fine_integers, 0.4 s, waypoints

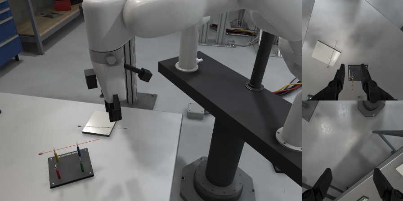R 546 -309 178, 0 0 -100, 0 100 0, 89. L 676 144 147, 0 0 -100, 16 99 0, 36. Camera 857 659 553, -41 -71 -58, -87 50 0
54639,-30871,17838,26,31407,-1,8900,67639,14353,14712,-2516,-31273,-47,3602

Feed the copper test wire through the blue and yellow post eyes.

done
